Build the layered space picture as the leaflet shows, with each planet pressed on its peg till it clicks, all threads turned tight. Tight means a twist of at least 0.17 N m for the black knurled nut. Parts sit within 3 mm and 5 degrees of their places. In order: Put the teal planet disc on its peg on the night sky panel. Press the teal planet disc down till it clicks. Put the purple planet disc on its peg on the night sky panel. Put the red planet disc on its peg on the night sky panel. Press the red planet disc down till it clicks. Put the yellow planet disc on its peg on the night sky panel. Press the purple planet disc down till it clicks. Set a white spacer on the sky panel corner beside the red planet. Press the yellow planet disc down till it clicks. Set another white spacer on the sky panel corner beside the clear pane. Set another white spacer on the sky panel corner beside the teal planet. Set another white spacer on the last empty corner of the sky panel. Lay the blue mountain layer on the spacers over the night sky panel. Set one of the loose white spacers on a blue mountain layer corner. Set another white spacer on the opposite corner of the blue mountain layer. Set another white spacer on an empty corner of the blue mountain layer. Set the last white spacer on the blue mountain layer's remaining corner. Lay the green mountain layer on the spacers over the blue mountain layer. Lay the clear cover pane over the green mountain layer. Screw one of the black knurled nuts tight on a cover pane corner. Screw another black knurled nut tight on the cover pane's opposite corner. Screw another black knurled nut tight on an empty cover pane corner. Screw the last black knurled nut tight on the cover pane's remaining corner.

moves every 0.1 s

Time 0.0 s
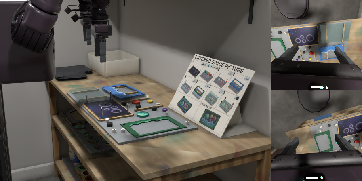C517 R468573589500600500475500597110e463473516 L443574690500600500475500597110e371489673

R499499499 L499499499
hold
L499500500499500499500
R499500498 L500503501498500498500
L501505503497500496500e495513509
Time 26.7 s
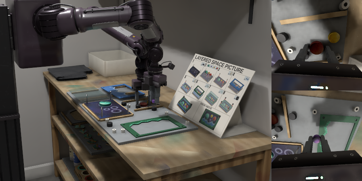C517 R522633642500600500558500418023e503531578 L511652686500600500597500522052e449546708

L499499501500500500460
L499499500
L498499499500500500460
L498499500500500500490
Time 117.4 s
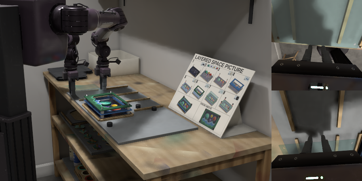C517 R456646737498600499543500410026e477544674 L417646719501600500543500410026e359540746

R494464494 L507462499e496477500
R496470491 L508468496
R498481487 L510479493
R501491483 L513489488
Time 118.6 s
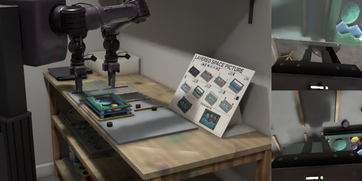C517 R471635709498600500543500410026e503533652 L431635690501600500543500410026e382537739

R510499464 L522497469e532500482
R510500463 L522497469
R510500463 L522498469e531494478
R509500463 L522498469501500498500e531491475
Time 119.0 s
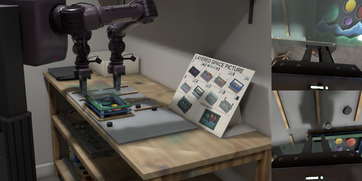C517 R478634694498600500543501410026e510532638 L438634676501600500543500410026e396537731

R509500464 L521498470e528496475
R508500466 L520498472
R506500470 L518498476
R504500475 L516498481
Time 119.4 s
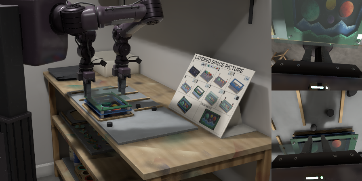C517 R484635682498600500543501410026e515532625 L445635663500600501543501410026e407537720

R501500480 L513498487
R498500485 L510498492
R496500490 L508498497
R494499494499500501500
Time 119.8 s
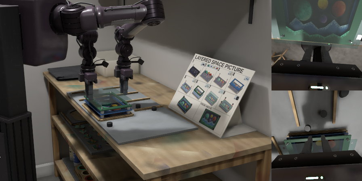C517 R486635677499600500543500410026e516532619 L447635659500600501543500410026e411538716

hold
hold
R492505497 L504503503
R491510497 L503508503
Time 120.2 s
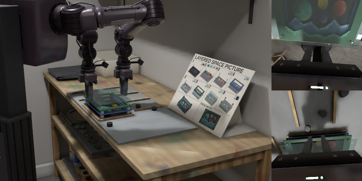C517 R486636677499600500543500410026e516532619 L447636659500600500543500410026e411538716

R492509497 L504507503
R492506497 L504503503
R492504496 L504502503
R493503496 L504502503
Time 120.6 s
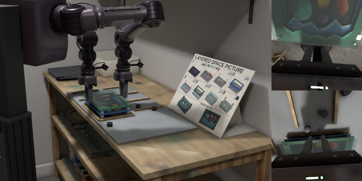C517 R486639677499600500543500410026e516534620 L447638659500600500543500410026e411540716

R494504497 L503502502
R495504498 L502502502
L502501502
hold
